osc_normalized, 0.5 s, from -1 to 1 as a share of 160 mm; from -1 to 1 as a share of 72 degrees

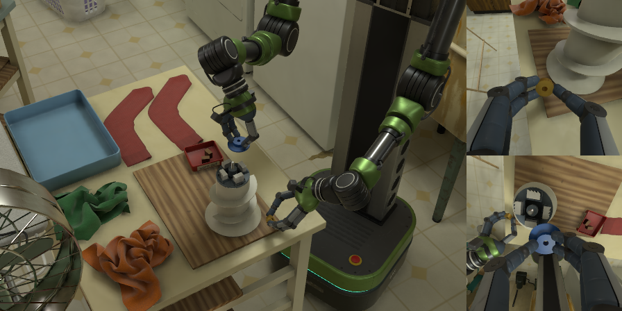R 579 -79 255, -1 0 -100, -11 -99 0, 20, tips 0 -18 144, 12 19 146, -12 19 146. L 608 56 65, 59 -48 -64, -63 -77 0, 18, tips 0 20 145, 12 -16 147, -12 -13 146. Base. Camera 1493 620 1309, -56 -44 -70, -62 79 0

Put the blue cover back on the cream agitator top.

[0.152, 0.055, -0.070, 0.002, -0.002, 0.000, 0.92, 0.000, 0.000, 0.000, 0.000, 0.000, 0.000, 0.000, 0.000, 0.000, 0.000, 0.002, 0.000, 0.000, 0.000, 0.000, 0.96, 0.000, 0.000, 0.000, 0.000, 0.000, 0.000, 0.000, 0.000, 0.000, 0.000, 0.000, 0.000]
